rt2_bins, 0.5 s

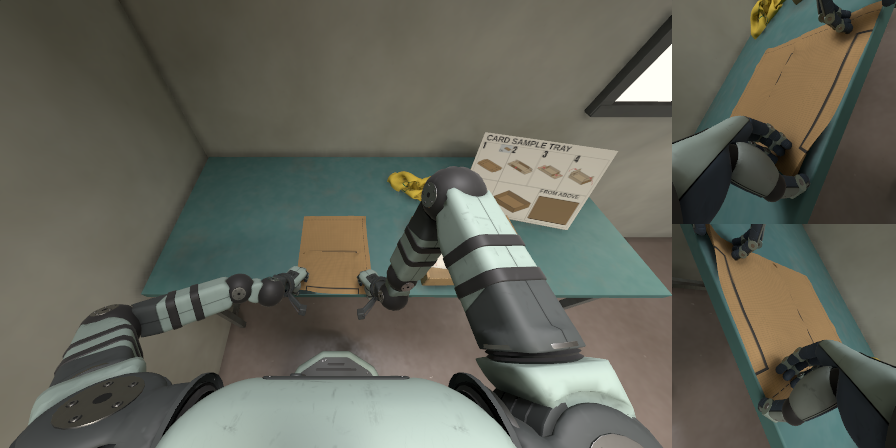R 376 -95 814, -5 -2 -100, 93 37 -5, 34, tips 13 16 104, 18 63 105, 4 64 105, -11 62 102. L 387 116 815, -4 1 -100, -92 38 4, 36, tips 13 -16 104, 18 -64 105, 3 -65 105, -11 -63 103. Base. Head 0 55. Camera 126 1 1548, 57 0 -82, 0 -100 0

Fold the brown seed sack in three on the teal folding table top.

0 125 126 121 147 64 123 132 127 119 130 128 136 130 128 131 130 128 133 128 124 129 122 106 65 135 136 128 127 128 128 128 128 128 129 128 128 128 128 128 128 128 128 128
